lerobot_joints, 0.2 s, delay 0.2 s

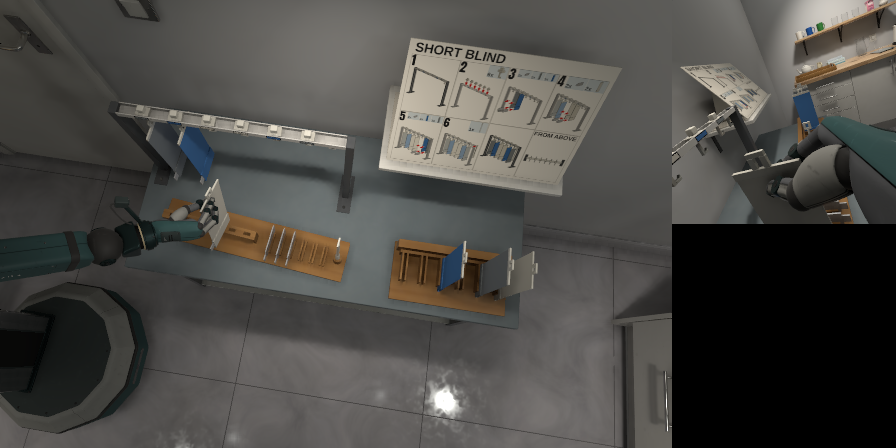R joints -33 48 84 -21 71, 703 454 309, 27 85 -46, 96 -28 4, 0, tips 16 42 124, 21 51 126, 5 52 123. Torso joints 658. Base. Camera 1033 170 1316, -3 27 -96, 99 16 1
{"j1.pos": -32.5, "j2.pos": 47.5, "j3.pos": 83.8, "j4.pos": -21.3, "j5.pos": 70.7, "grip.pos": 0, "thumb_x.pos": 16.3, "thumb_y.pos": 42.4, "thumb_z.pos": 123.7, "index_x.pos": 21.2, "index_y.pos": 51.5, "index_z.pos": 125.7, "middle_x.pos": 4.7, "middle_y.pos": 51.5, "middle_z.pos": 123.4, "t1.pos": 658.5, "forward.pos": 0.0, "left.pos": 0.0, "turn_left.pos": 0.0}

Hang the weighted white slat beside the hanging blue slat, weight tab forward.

{"j1.pos": -37.2, "j2.pos": 56.2, "j3.pos": 70.5, "j4.pos": -18.0, "j5.pos": 73.3, "grip.pos": 0, "thumb_x.pos": 25.5, "thumb_y.pos": 83.5, "thumb_z.pos": 96.2, "index_x.pos": 18.1, "index_y.pos": 22.8, "index_z.pos": 108.9, "middle_x.pos": 5.7, "middle_y.pos": 36.7, "middle_z.pos": 113.4, "t1.pos": 658.5, "forward.pos": -0.1, "left.pos": 0.0, "turn_left.pos": 0.0}
